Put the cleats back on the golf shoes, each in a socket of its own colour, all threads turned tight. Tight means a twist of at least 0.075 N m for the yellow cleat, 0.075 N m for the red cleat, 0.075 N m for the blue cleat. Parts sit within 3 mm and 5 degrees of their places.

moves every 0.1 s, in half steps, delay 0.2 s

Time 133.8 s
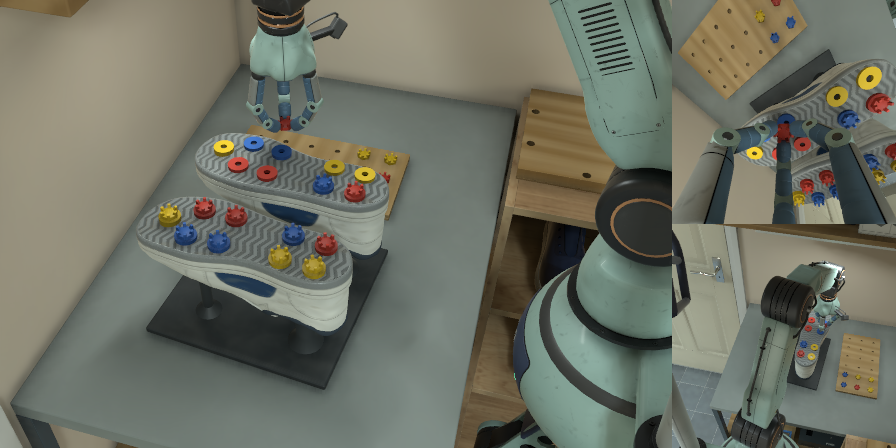C544 R480659463500600501523501403018t500483647i514508646m485508647e550557429

R486518469498476500500
R495510488498490500500
hold
Ri497498499m505498497
hold
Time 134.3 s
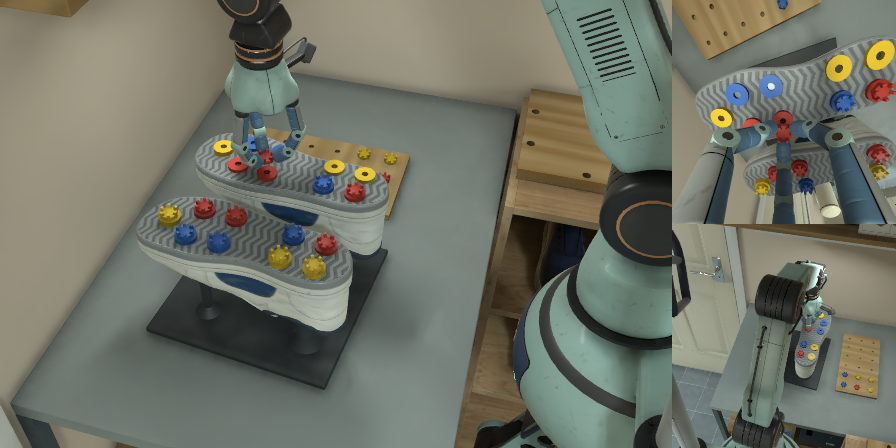C544 R478662457500600501537501407018t500483647i514508646m485508647e548557427

R500508502t500505498i496497499m506497497
R500522502i495497498
R498528502
R498522502m506496498
R500512500500510500500
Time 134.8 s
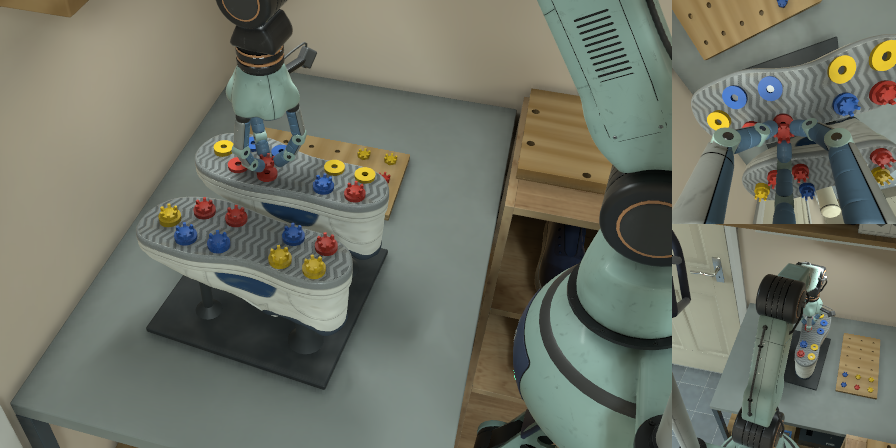C544 R478666457500600500537500407017t500484646i515508647m486509646e546558428

R502504500500528500500
R500502500502558500500t500505498i494497498m506495497
R500502500502590500500i495498498
R500500500500608502500i494498498
R500502500500616502500i493497497m507495496
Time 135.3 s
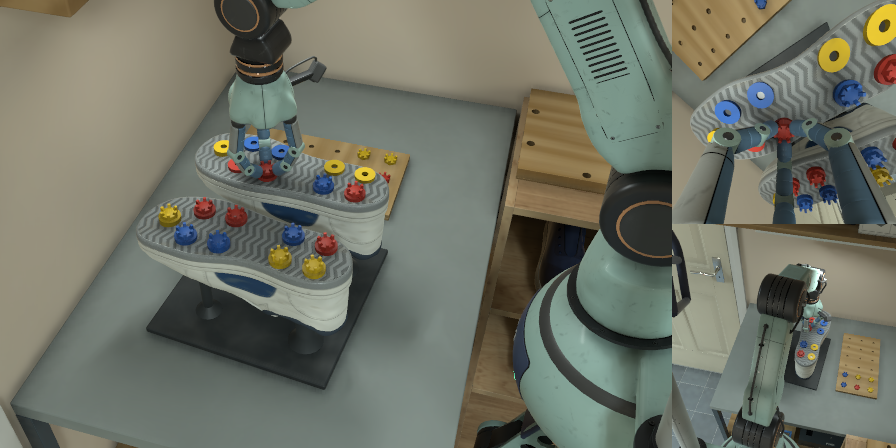C544 R478668457500600501496501400017t500484646i514508647m486509647e545559428

R500502500500616500500t500506498m508494496
R500500500500616500500t500506497i492496496
R500500500500616500500
R500502500500618502500
R500502500500616502500
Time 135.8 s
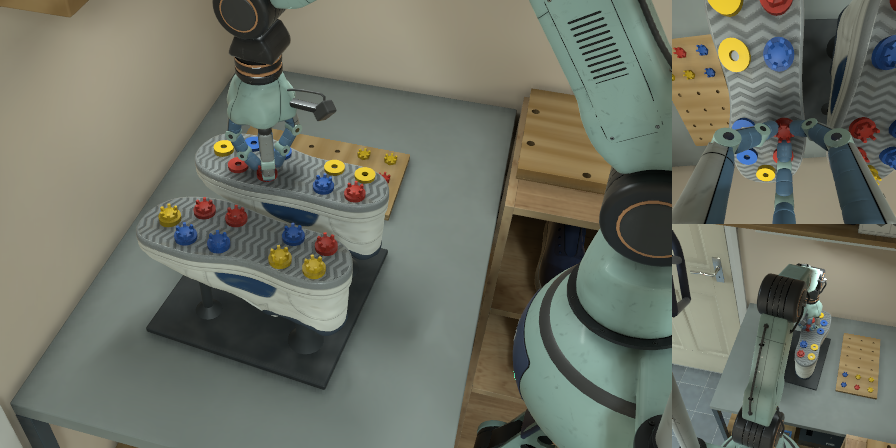C544 R478668457501600501410501457017t500484646i514508647m486509647e545559428

R500500500500616500500i493497497
R498500500500616500500
R498500500500610500500
R500500500500602502500
R500500500500588502500
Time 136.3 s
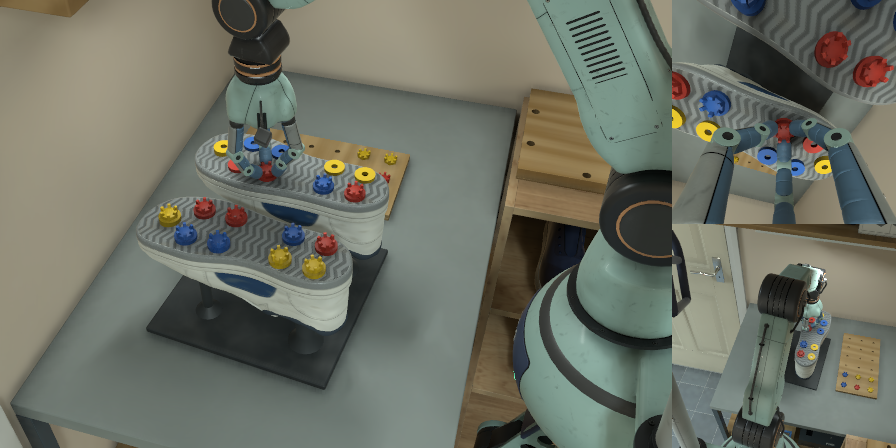C544 R477668457501600500419501559017t500484646i514507647m486508647e544560428

R500500500500570500500
R498500500500558500500t500505498i494499498m505494497
R498500500500546500500i494500498
R498500500500540500500i492500498m504493497
R498500500500534500500t500506497i491500497m505492496
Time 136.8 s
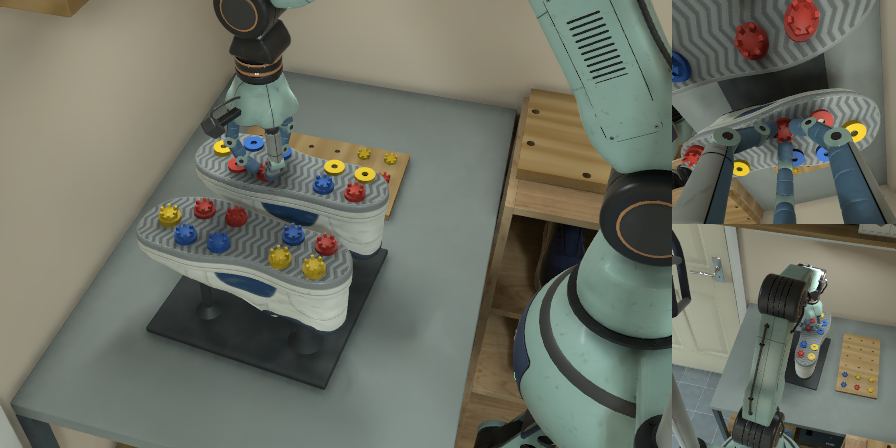C544 R478668457500600499470501595017t500483646i515506647m487510646e544559429

R498500500500522500500t500507497i490500497m506491496
R500500500500514500500m506490495
R500500500500496500500i490501496
Rm505490495
hold
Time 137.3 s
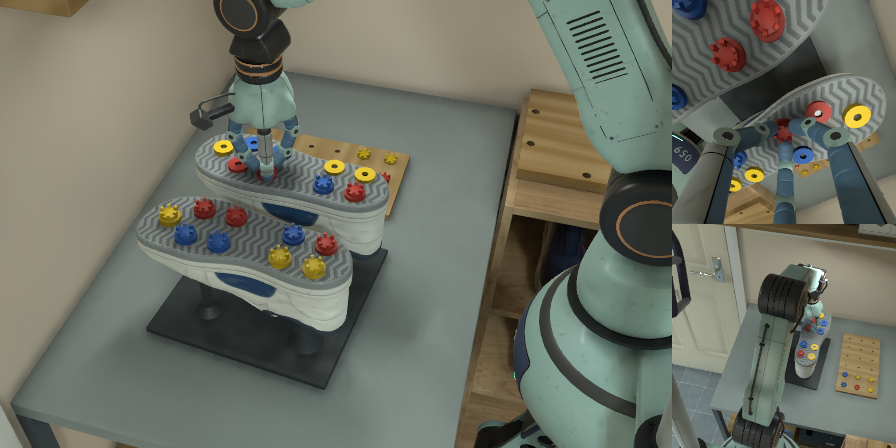C544 R478668457500600499485501599017t500483646i515506647m487510646e544559429

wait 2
R500498500t500504498i494500498m504494497
R500496500t500501500i499500500m501499500
R500484500t500498500i502501500m498501500
R502470504500498500500t500496500i503502500m497502500
R511456521500490500500t500494500i506504500m495502500
R525452545500480500500t500496500i505504500
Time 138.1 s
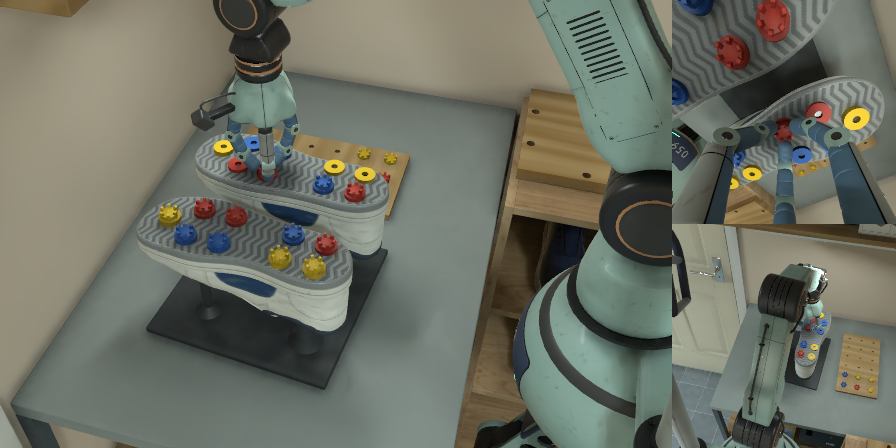C544 R477666457500600499483501599019t500482647i515507647m486510646e546558428

R544470576500472500500i503503500
R558496599500466498500t500499500m498500500
R562526607502462498500i500501500
R560548605502460500500
R558566599500456500500
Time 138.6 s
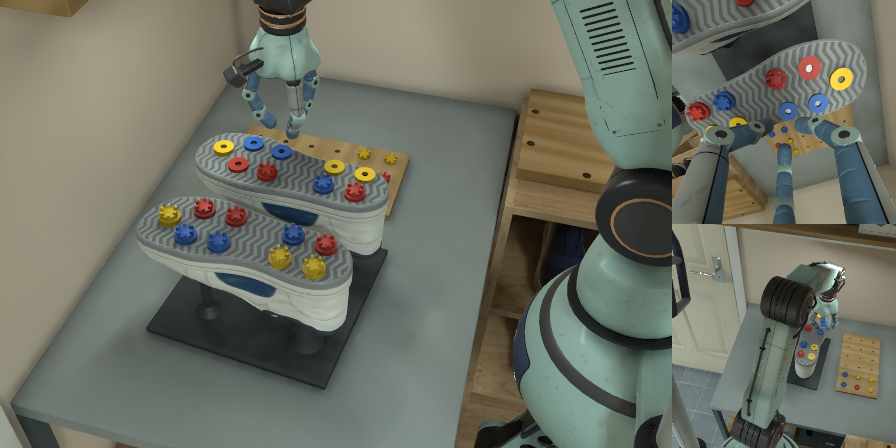C544 R488659476500600499460501592030t500477647i520511647m481512647e551557434

R556576595502454500500
R553586589502454500500
R549592585502454500500
R547596581502456500500
R544598576502458500500
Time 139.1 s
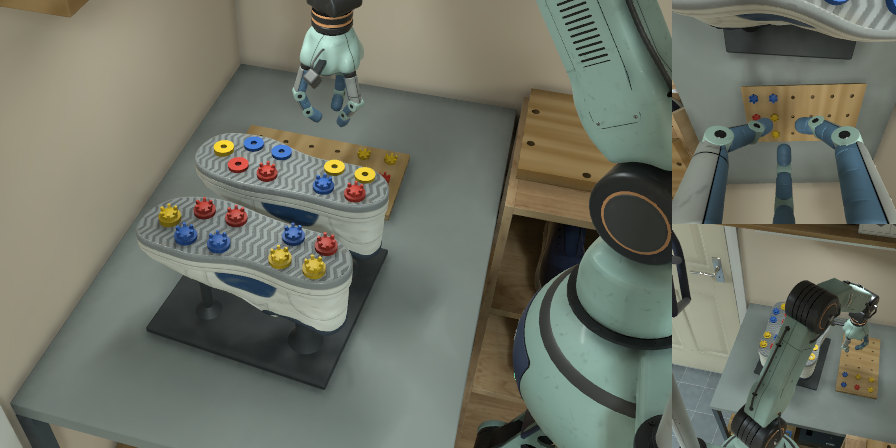C544 R504681504500600499424501565030t500477647i520511647m480512647e548566451

R540598570502460500500
R536590560502462500500
R525572545502468500500
R513550525502474500500
R507526510
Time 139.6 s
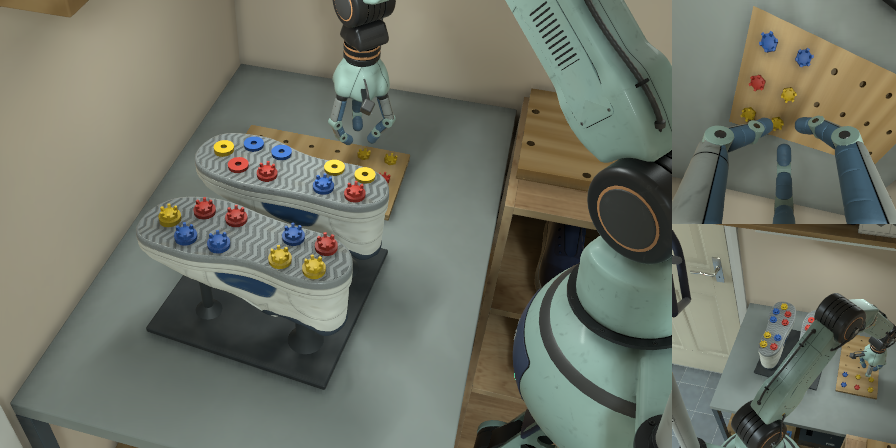C544 R514704521500600500407500536030t500477647i520511647m480512647e546582469

R502508502502496502500
hold
R500500500500500500500
hold
hold
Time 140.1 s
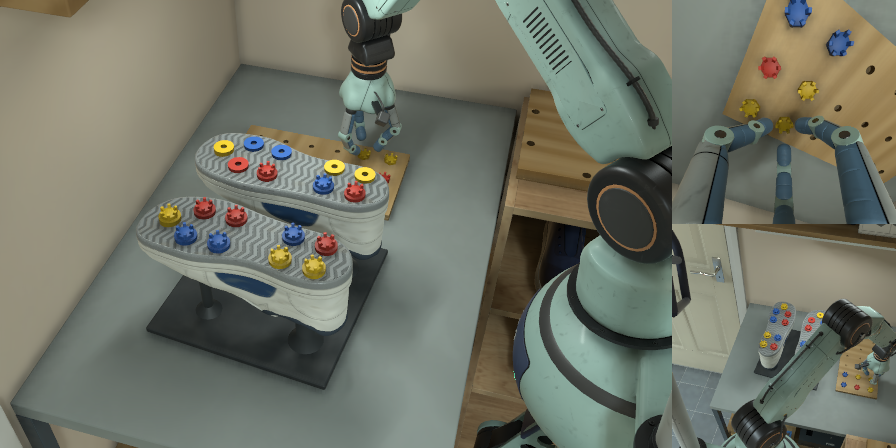C544 R515709523500600501404499528030t500477647i520511647m480512647e546584471

R498514500
R498526500
R498526500
R498518500500498500500
hold
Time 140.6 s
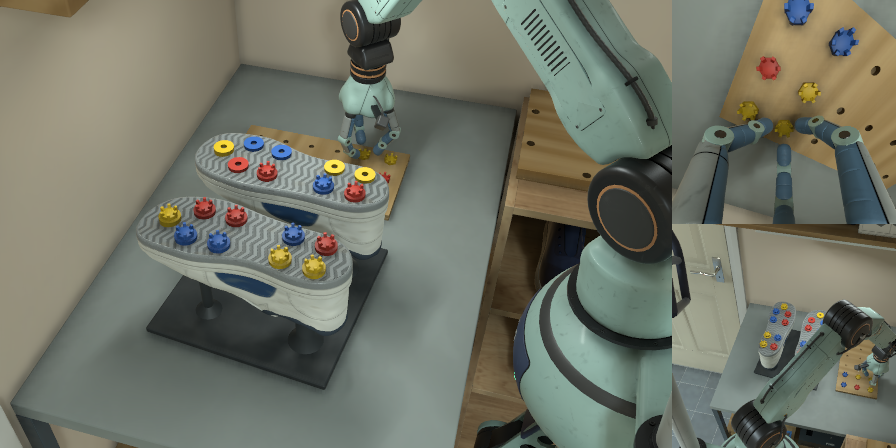C544 R515713523500600500404500528030t500477647i520511647m480512647e545587472

R500502500
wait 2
Rt500505500i496498500m504498500
hold
Rt500505500m504498500
Rt500505500i496498500m504497500
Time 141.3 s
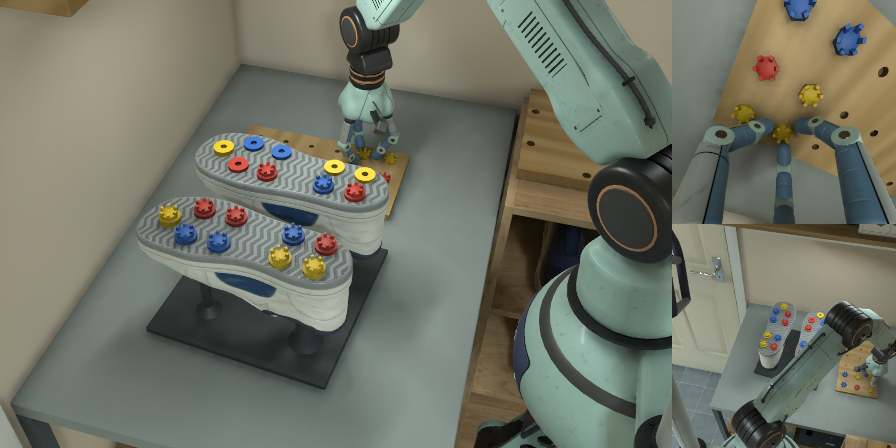C544 R515714523500600500404500527023t500481647i517510646m483510647e545587472

Rt500505500i496498500m504497500
Rt500505500m504497500
Rt500499500i495497500m500500499
Rt500503498i497498498m504497498
Rt500504498i496498498
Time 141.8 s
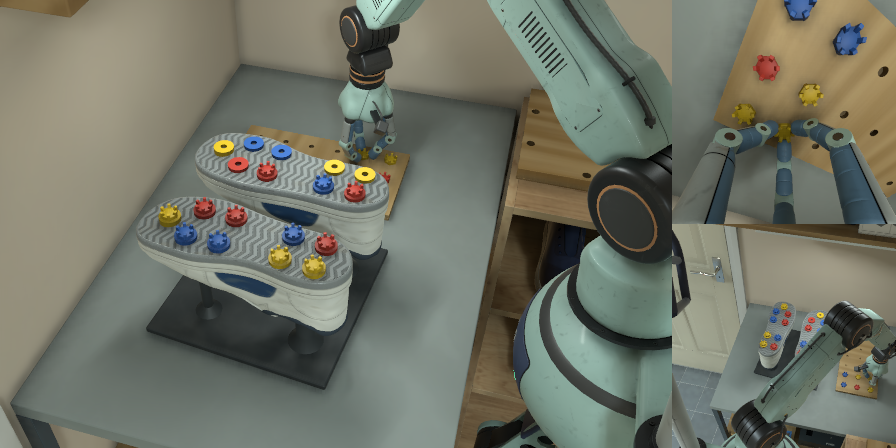C544 R515713523500600500404500527019t500483647i515509647m485509647e545587472

Ri497498498m505497498
R500494502
R500480500
R500462494500490500500
R499448480500472498500
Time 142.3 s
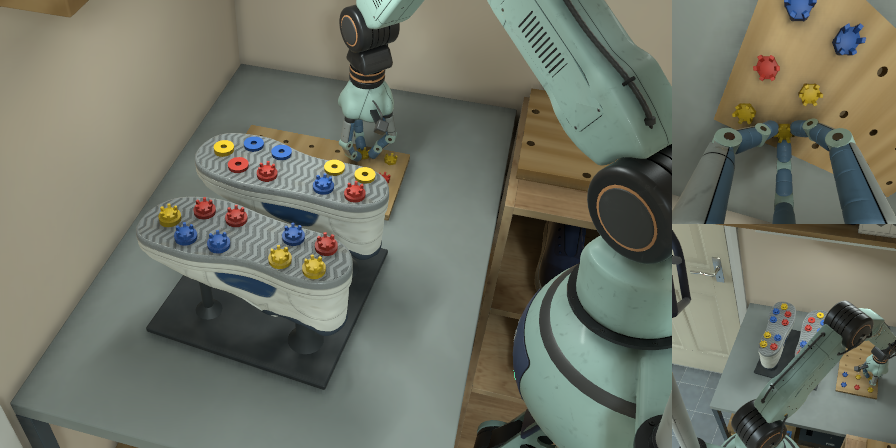C544 R515712523500600500404500527017t500484647i514509647m485509647e545586472

R498434462500454498500
R497418442500442500500
R498406428500432500500
R497404422498426498500
R497408418498422498500
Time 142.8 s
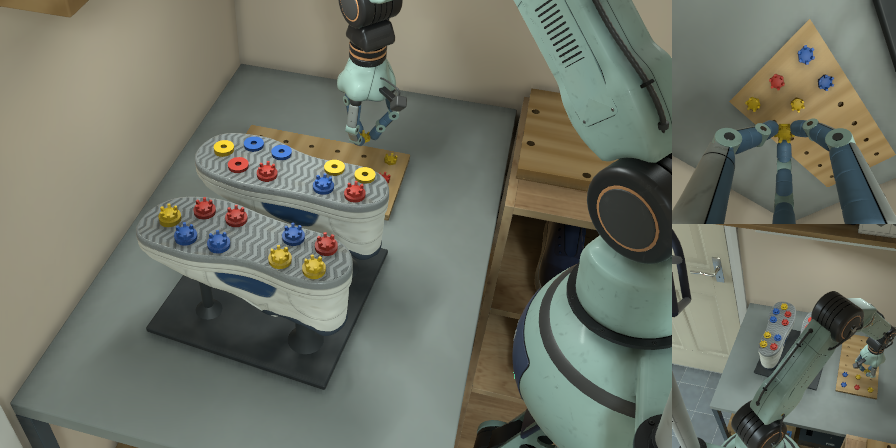C544 R514690509500600501403500476017t500484647i514509647m485509647e550570458

R495412416498418498500
R497416410498414498500
R497422406498414500500
R494428402498416500500
R494436396498418498500
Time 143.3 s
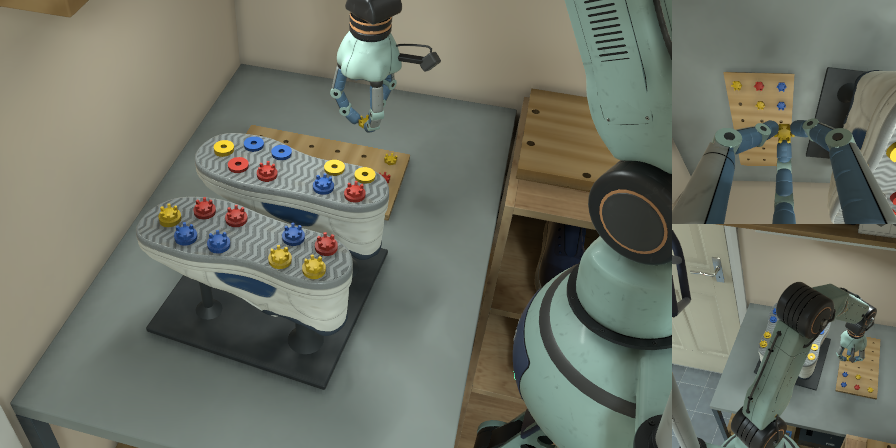C544 R513667485499600501448501415017t500484647i514509647m485509647e560554436

R496454392498422498500
R496478396498430500500
R495500416498438500500
R495518444498446500500
R496522472498464500500
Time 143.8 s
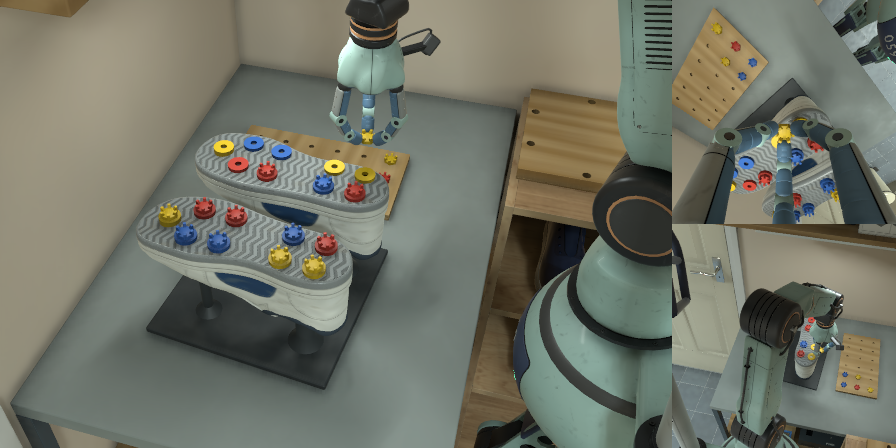C544 R513659461499600501507501400017t500484647i514509647m485509647e571547420

R499512490498484500500
hold
R500500500500500500500
hold
hold
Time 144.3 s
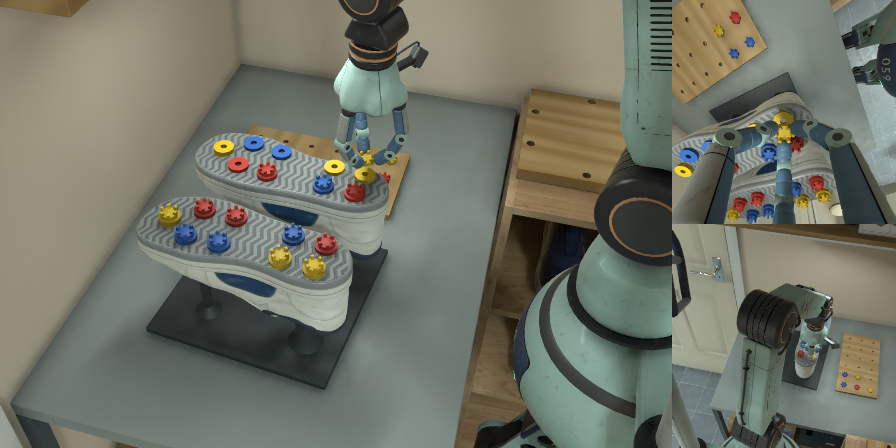C544 R512662457499600500524501403017t500484647i514509647m485509647e571547419

R498514502t500506498i494496497m507494497
R496528502t500507497i493495496m507494496
R496528502
R498518500500504500500m507495496
R500508500500520500500
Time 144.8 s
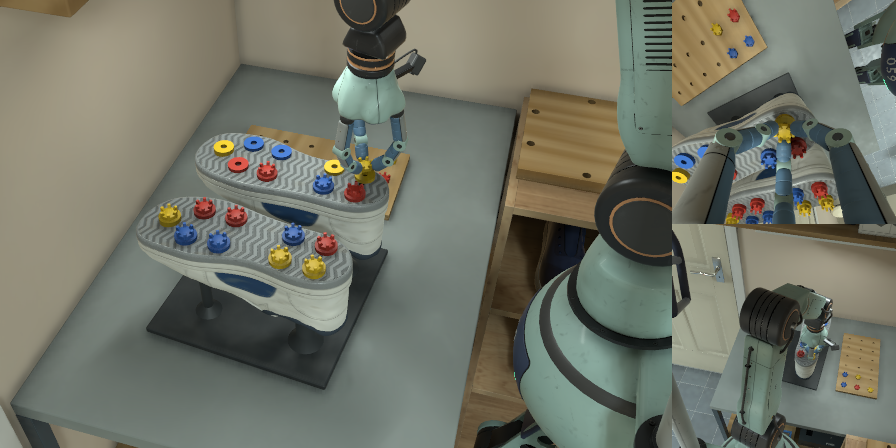C544 R512666457500600500524500403016t500484647i514508646m485508647e568548421

R502502500500540500500
R500502500500574500500
R500500500500602500500i492495496
R500500500500614500500
R500500498500616500500
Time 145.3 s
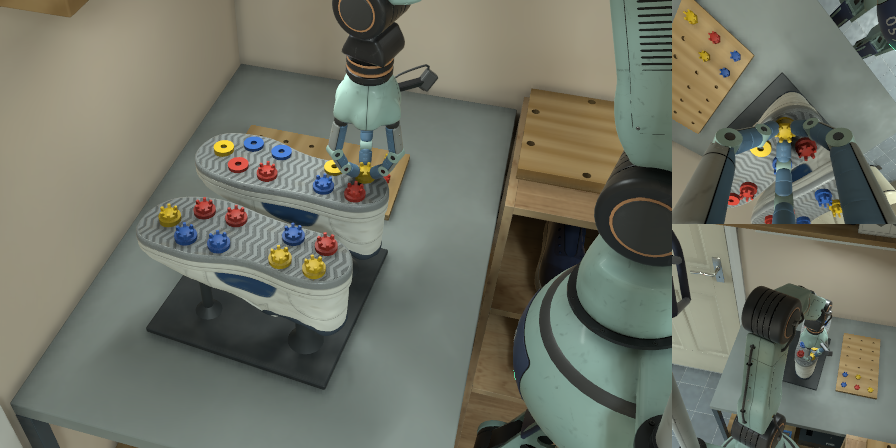C544 R512668457500600500472500404017t500485647i515508647m486508646e567548421

R500500498500616500500
R500500498500616500500
R500500498500618500500
R500500498500618500500
R498500498500618502500
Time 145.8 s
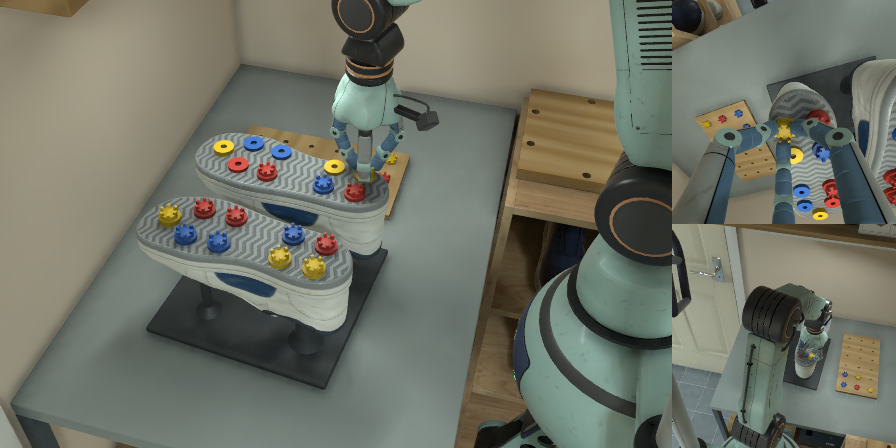C544 R512668457501600500402501480017t500484647i515508646m486507646e567548422

R498500500502616502500
R498500500500614500500i492497496m507497497
R498500498500606500500
R498500500500594500500
R498500500500580502500
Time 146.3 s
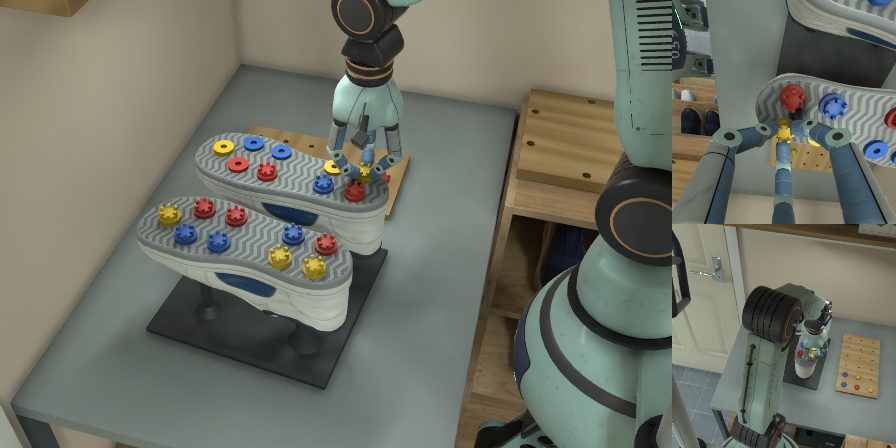C544 R512668457501600500441501581017t500484647i514508646m485507646e567549422

R498500500500566502500
R498498500500552500500
R498498500500544500500
R496500500500538500500
R496500500500536502500
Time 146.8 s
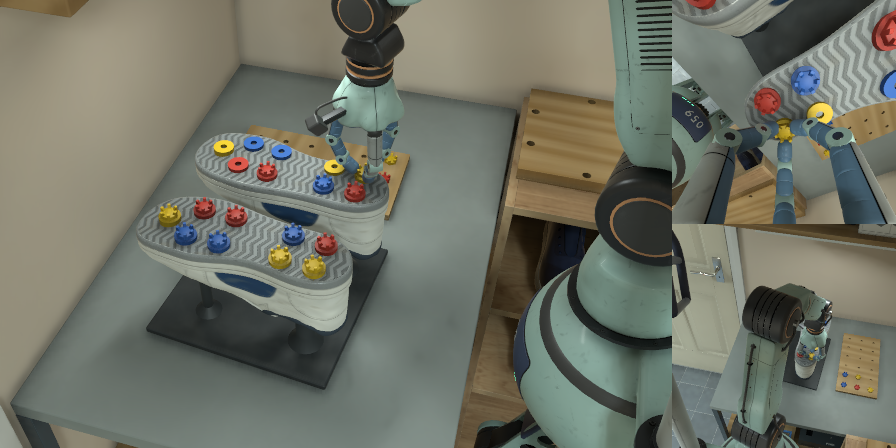C544 R512668457501600499487501599017t500485647i515507646m486510646e567549422

R498498500500536502500
R498498502500528500500i490499497m506492497
R496500502500518500500
R500500500500500500500i489501496m505491497
R500500500
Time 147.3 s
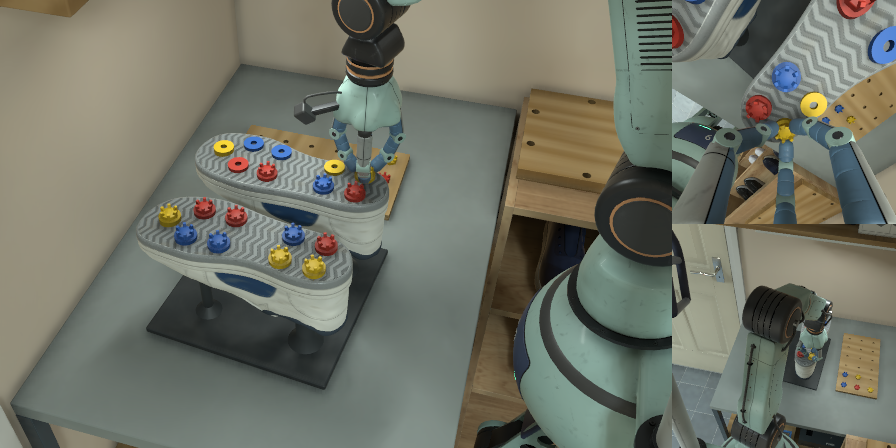C544 R512668457501600499515501599017t500484647i516506647m487510647e567549422

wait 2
Rm505490496
Ri491499496m505493496
Rt500503499i495500499m502496499
R500498500t500499500i500501500m500501500
R500490500t500497500i502501500m498501500
R500478500t500496500i504502500m496502500
R499466516500490500500t500493500i505504500m494502500
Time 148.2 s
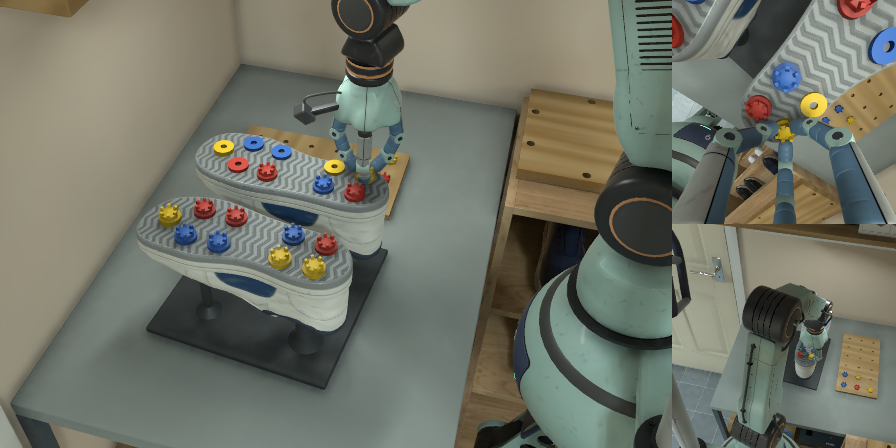C544 R512668457501600499512501599019t500483647i517508647m486511647e567548422

R500460540500476500500t500495500i503503500m495501500
R500476574500462500500
R498502604500452500500
R497532616502444500500m500499500
R498558610502440500500
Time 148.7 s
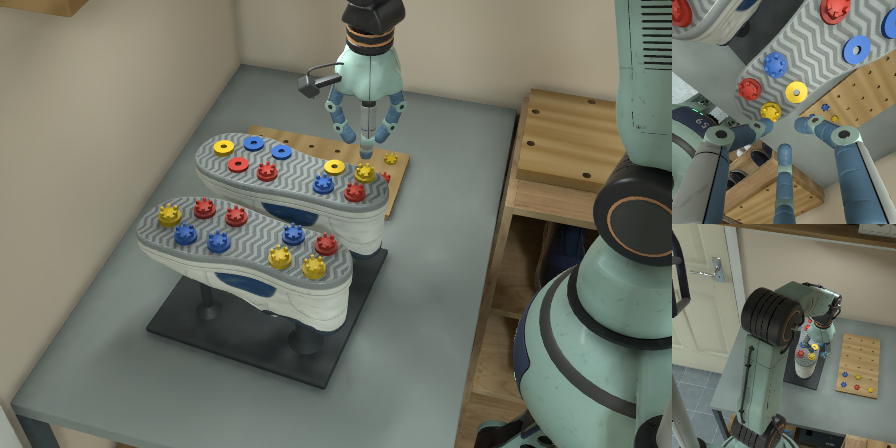C544 R512661468500600499491501600031t500477647i520511647m480512647e566550426

R500578600502436500500
R499590590502434500500
R499600580502436500500
R498610572502436500500
R497610560502438502500
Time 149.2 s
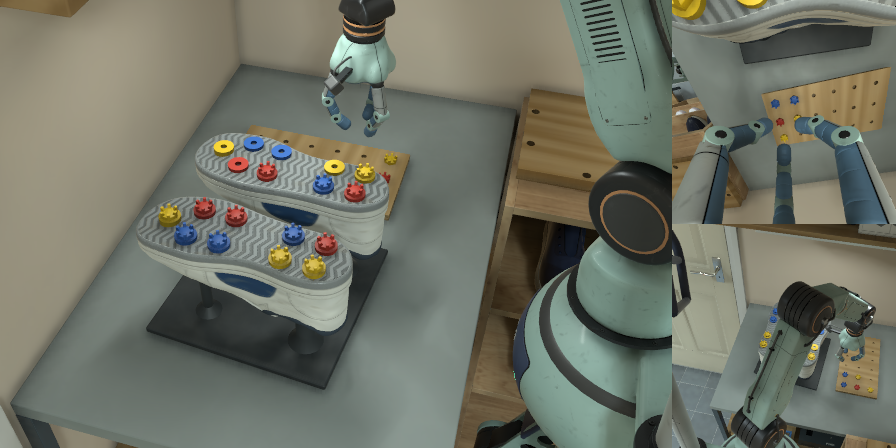C544 R511682498501600499433501574030t500477647i520511647m480511647e552562448

R499608550502442502500
R500590534502450502500
R501566518502456500500
R500536506502470500500
R500516500
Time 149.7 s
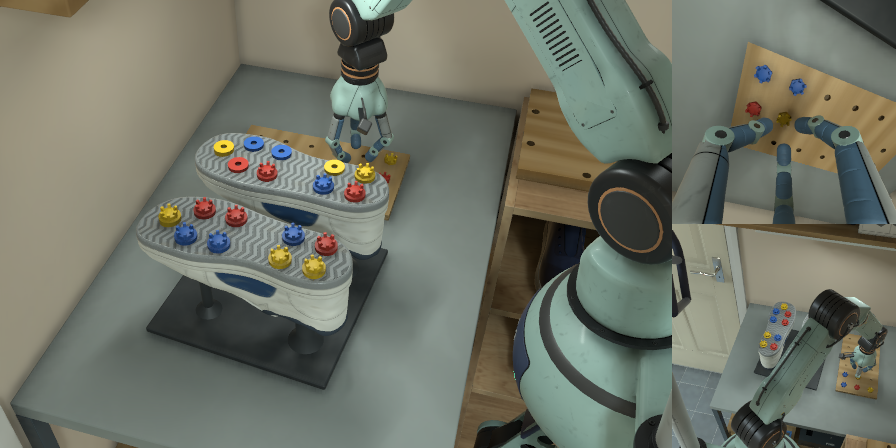C544 R511707510500600500406500533030t500477647i520511647m480511647e544579463

hold
hold
R498502500
R498512500
R500524500
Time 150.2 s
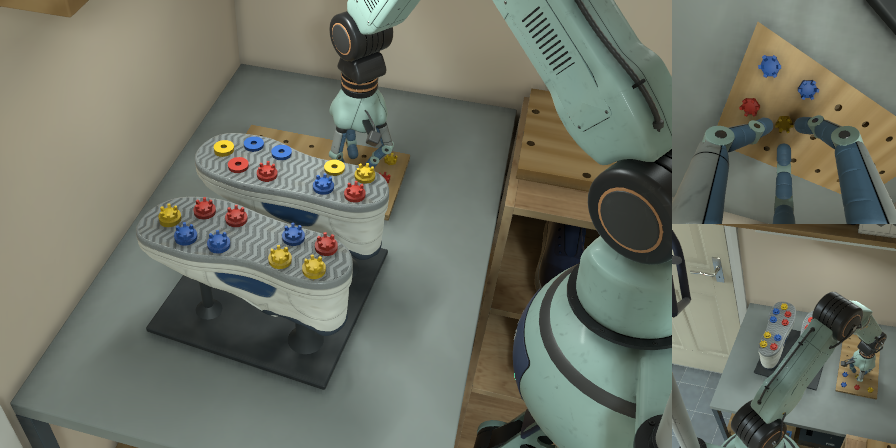C544 R511709510500600500404500528030t500477647i520511647m480511647e543580464

R500524500
R500518500
hold
Ri500501500
hold
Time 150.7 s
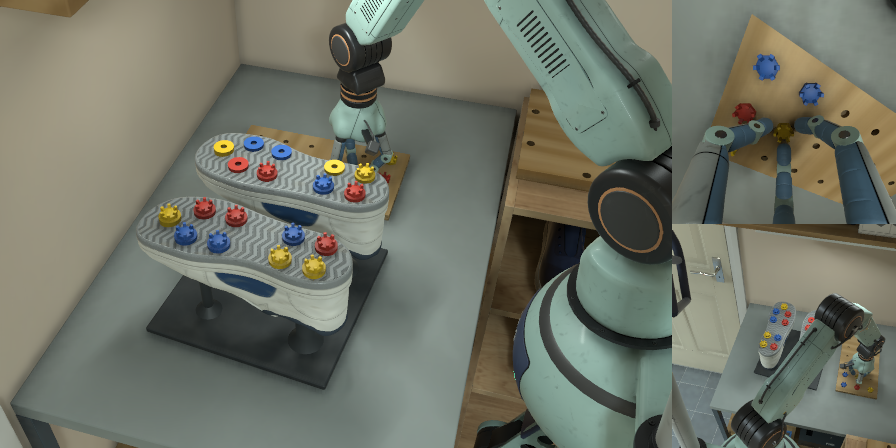C544 R511714510500600500404500528030t500477647i520511647m480511647e542583466

hold
Rt500506500i496498500m505497500
hold
Rt500506500i496498500
Rt500506500i495498500m505497500
Rt500506500i496498500m505497500
Rt500501500i498499500m501499500
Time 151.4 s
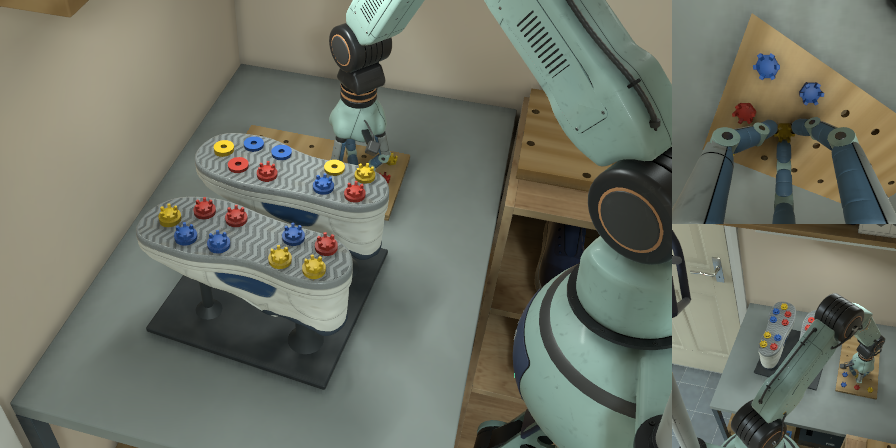C544 R511714510500600500404500528019t500483647i516509647m485509647e542583466

Rt500503498i496497498m505497497
hold
R500496500
R500480500i497498498m504498498
R498460494500486500500
R497442480500464500500
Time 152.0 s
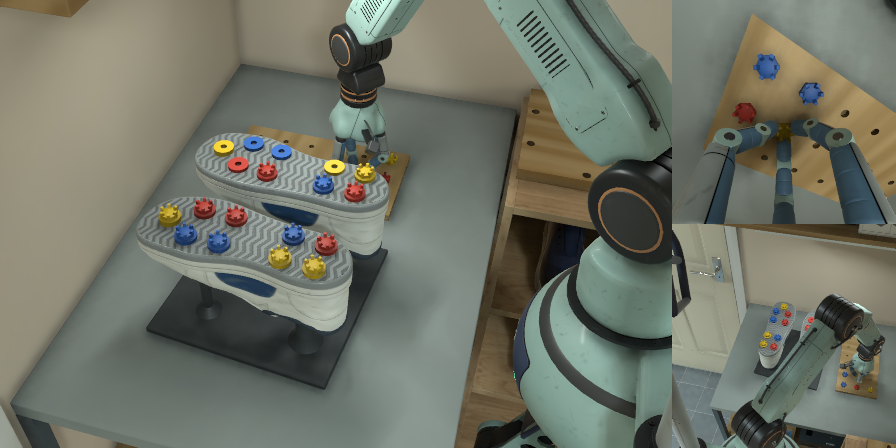C544 R511712510500600501404500528017t500484647i515508647m486508647e542582465

R494424466500444500500
R489406451498430500500
R487398441498420498500
R486396435500412498500
R486398429500404500500
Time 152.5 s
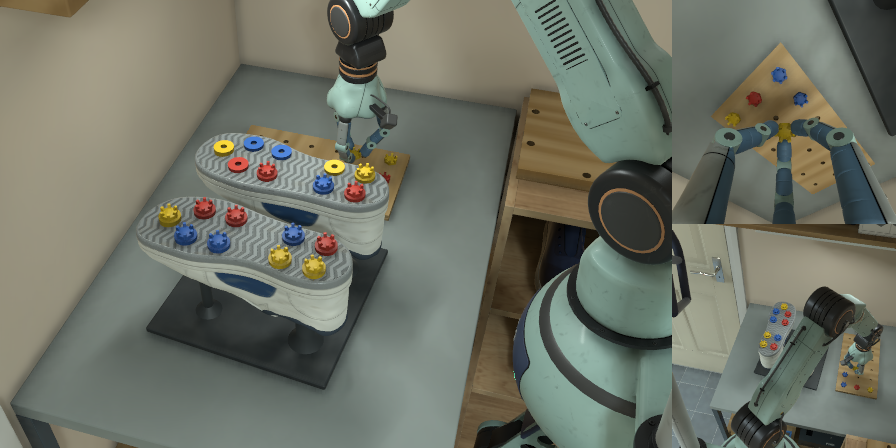C544 R509690500500600500403500474018t500484647i516509647m486508647e548567452

R484402423498400500500
R483408419498402498500
R481414411498402498500
R481432407498406498500
R480460405500414498500
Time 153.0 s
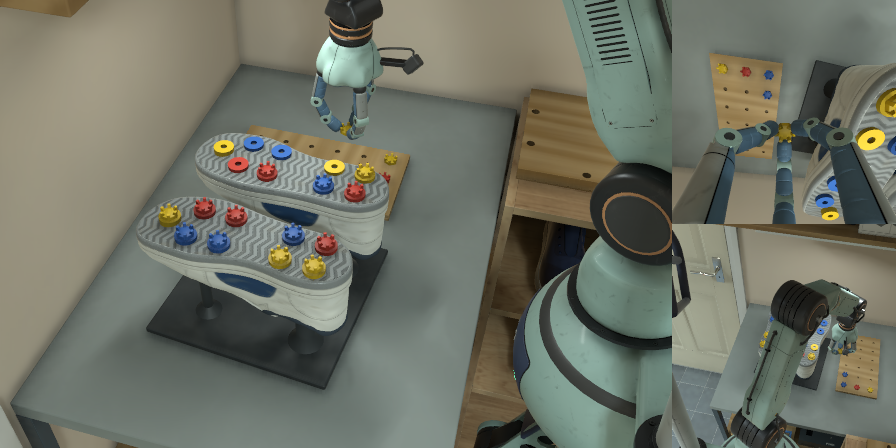C544 R505666481500600500453500412018t500484647i516509646m486508647e559553431

R484490423498426500500
R487514449498434500500
R493520474498454500500
hold
R500502500500496500500
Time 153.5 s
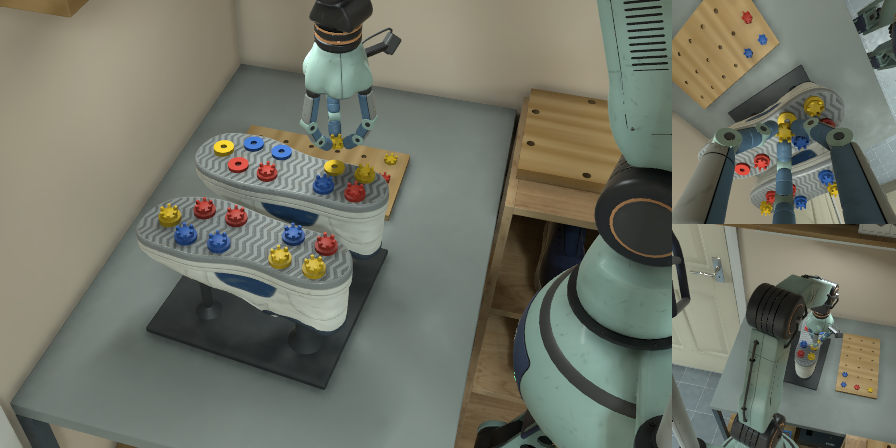C544 R501661461500600500522500402018t500484647i516509646m486508647e563550424

Ri496499498m503497498
hold
R498510500t500506497i493497497m506495497
R498524502i493496497m507495496
R498528502t500506497m508495496
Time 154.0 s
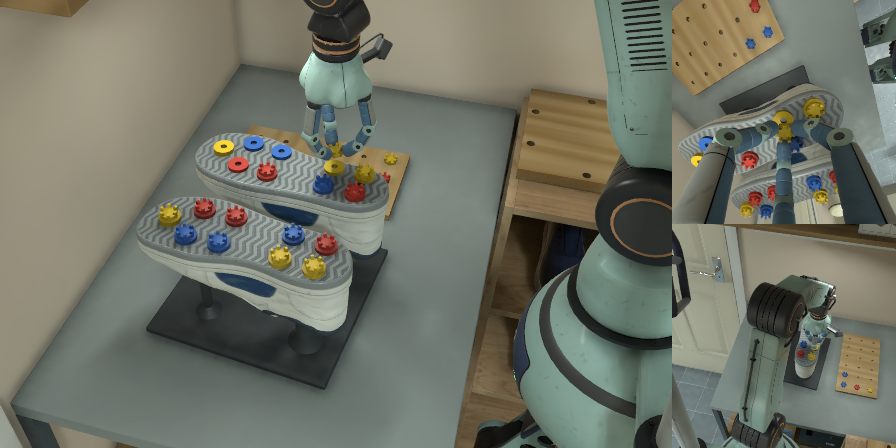C544 R501663461500600500527500404017t500484647i515509646m485508647e562550424

R500522502
R500514500500510500500
R502506500500528500500
R500502500500558500500
R500500500500590500500
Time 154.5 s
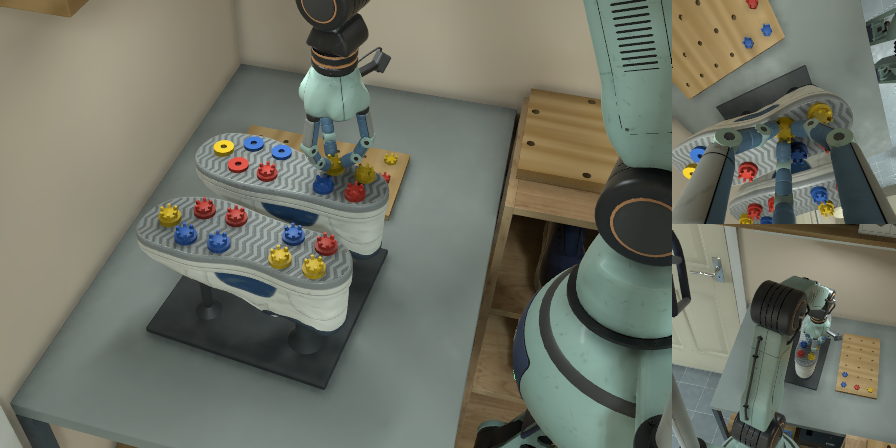C544 R501668461500600500517500401017t500485646i515509646m486508646e559552426

R500500500500610500500
R500500500500614502500
R500500500500618502500
R500500500500618500500
R500500500500618500500
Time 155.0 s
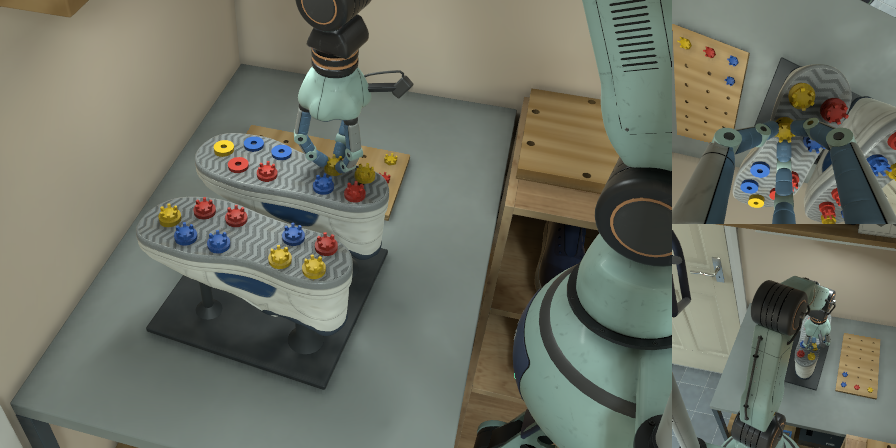C544 R501668461500600500429500430017t500484646i515508646m486508646e560552426

R500500498500616500500
R500500498500616500500
R500500500500616500500
R500500500500614502500
R500500498500610502500
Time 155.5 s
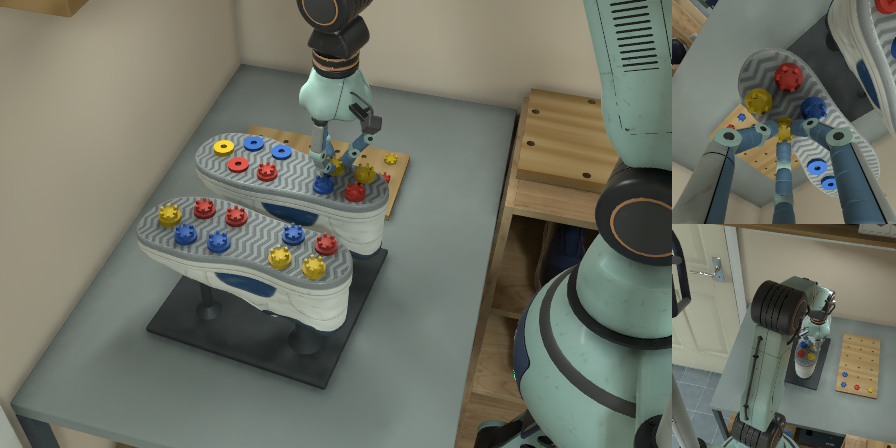C544 R501668461500600500402500521017t500484646i515508646m486508646e559552426

R500500500500602500500
R500500500500588500500
R498500500500572500500
R498500500500556500500
R498500500500548500500
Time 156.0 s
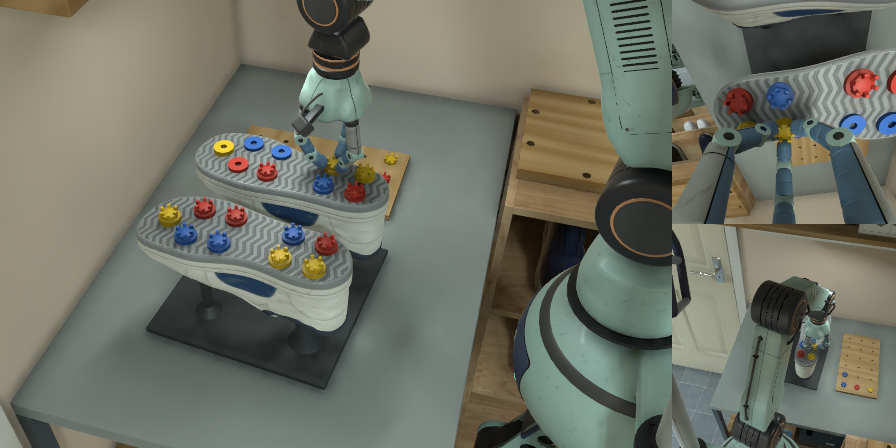C544 R502668461500600500463500593017t500484646i516507646m487509646e559552426

R498500500500542502500i491499497m505493497
R498500500500532502500
R498500500500520500500
R498500500500514500500i490500496
R498500500500512500500i490501496m504491496
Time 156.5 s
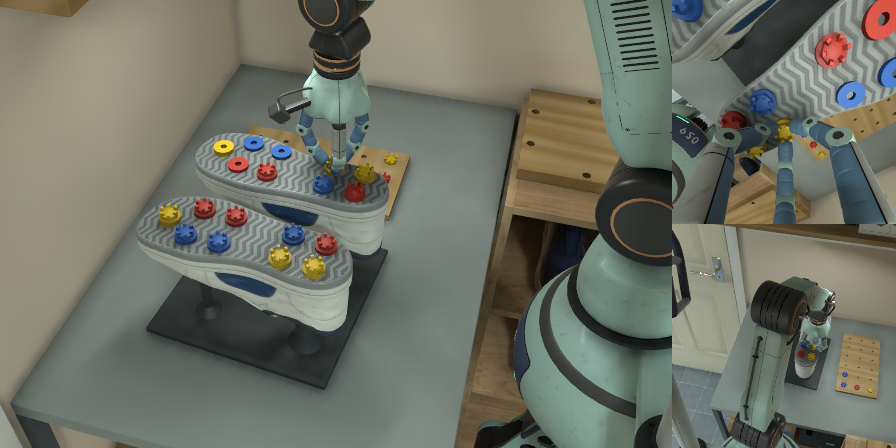C544 R502668461500600500496500600017t500484646i516507646m487510646e559552426

R500500500500496500500
R500500500500490500500
hold
hold
hold
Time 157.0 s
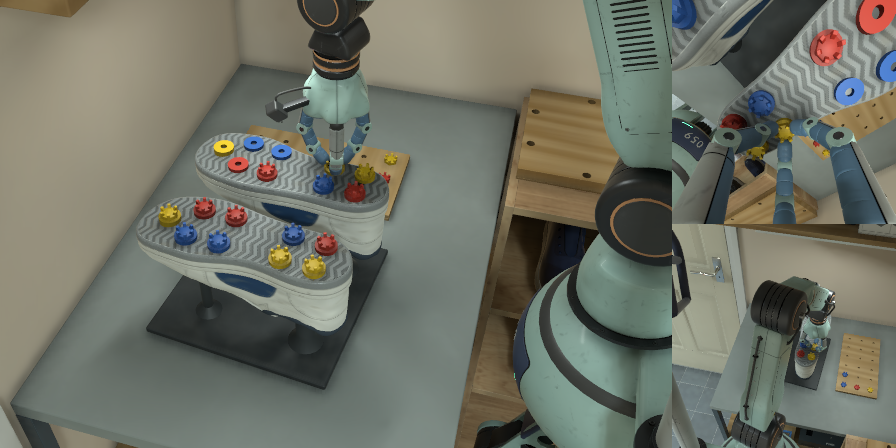C544 R502668461500600500496500600017t500484646i515507646m486509646e559552426

Rt500503499i495500499m502495499
R500496500t500499500i499500500m500500501
R500484500t500498500i502501500m498501500
R500472504500496500500t500496500i503502500m497502500
R503466520500476500500t500494500i505503500m495502499
R508470542500450500500i503503500
R512486571500430498500
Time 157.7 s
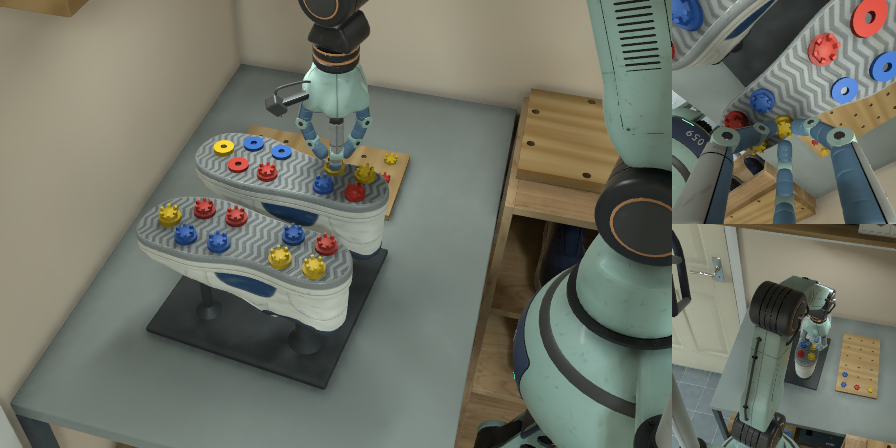C544 R502663462500600500489500599024t500480647i518509646m484511647e562551425

R516508595500418498500
R516542597500408500500
R515568585502400500500
R514588569502394500500
R509600556502392500500
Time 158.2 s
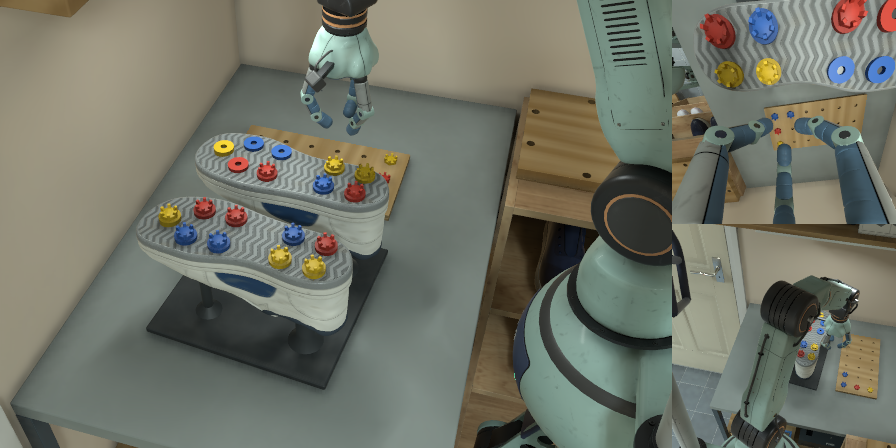C544 R505669485500600499421500562030t500477647i520511646m480512646e556556437

R506610542502392500500
R506612530502396500500
R503606518500404500500
R503596512500410500500
R502572506502422502500
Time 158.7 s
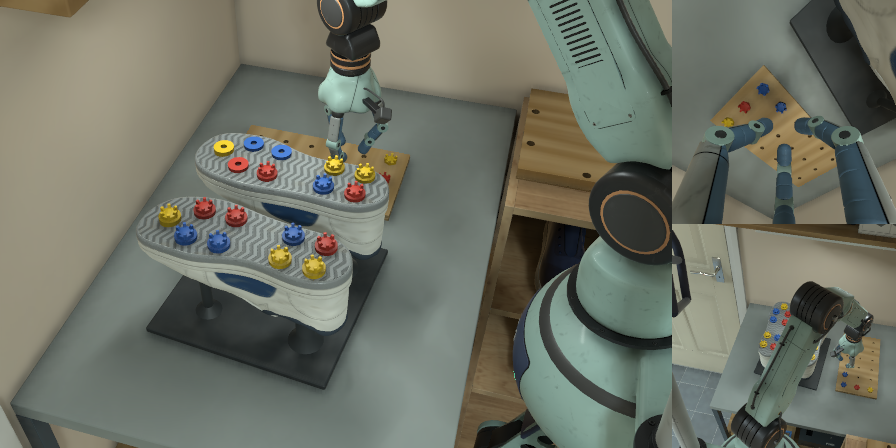C544 R507695495500600500402500479030t500477647i520511646m480512646e545570453

R500546502502438502500
R500522500502464500500
R500506500500488500500
hold
hold
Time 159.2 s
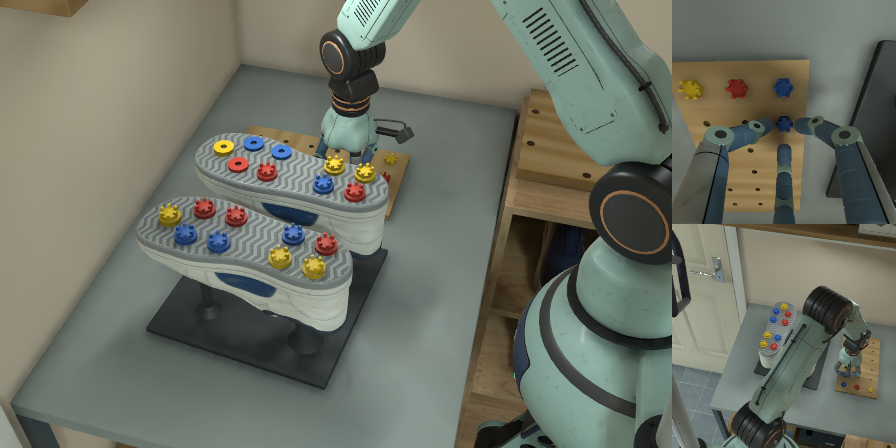C544 R507709497500600500428500431030t500477647i520511646m480512646e541576458

R500514498
R498528498
R498526500502500498500
R500518500
R500508498500500500500
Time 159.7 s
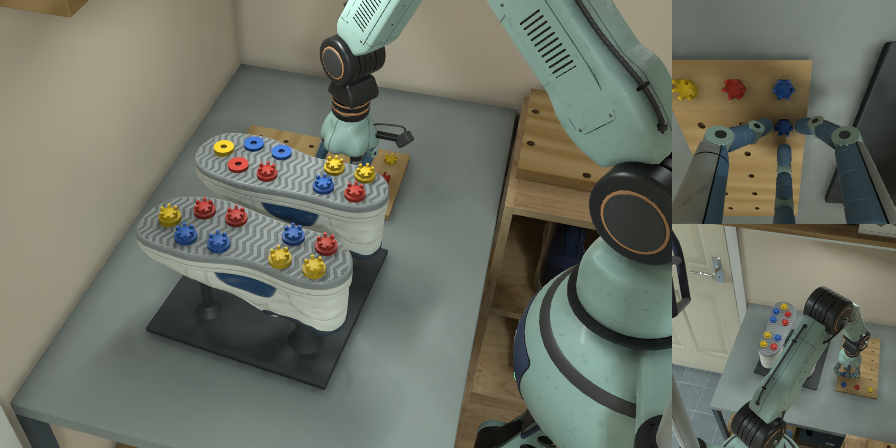C544 R507712497500600500428500431030t500477647i520511646m480512646e539579459

hold
hold
Rt500505500i496498500m503498500
hold
Rt500505500m504498500
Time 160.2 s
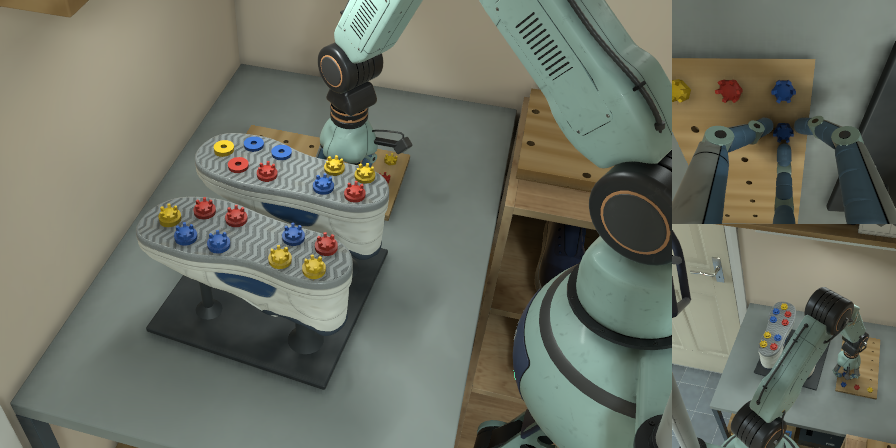C544 R507714496500600500428501431027t500479647i518510646m481511646e538579459

Rt500505500i496498500m504498500
R500502500t500505500i496498500m504498500
Rt500505500m504498500
Rt500502499i498499499m502499499
Rt500503498i497498498m503497498
R500502500
